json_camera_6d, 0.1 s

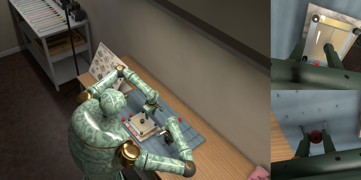R 216 348 1639, -2 70 72, -62 -57 54, 28. L 104 181 1723, -1 70 71, -77 45 -45, 48. Base. Camera 2354, 2 -70 -71
{"right": {"position": [0.216, 0.348, 1.639], "rotation": [-0.782, 0.436, -0.446, -0.623, -0.570, 0.536], "gripper": 0.028}, "left": {"position": [0.104, 0.181, 1.723], "rotation": [0.639, 0.555, -0.533, -0.769, 0.450, -0.454], "gripper": 0.048}, "base": [0.000, 0.000, 0.000]}

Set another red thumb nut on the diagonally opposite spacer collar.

{"right": {"position": [0.151, 0.313, 1.644], "rotation": [-0.762, 0.447, -0.469, -0.647, -0.557, 0.520], "gripper": 0.018}, "left": {"position": [0.048, 0.159, 1.760], "rotation": [0.705, 0.518, -0.484, -0.709, 0.494, -0.504], "gripper": 0.048}, "base": [0.000, 0.000, 0.000]}
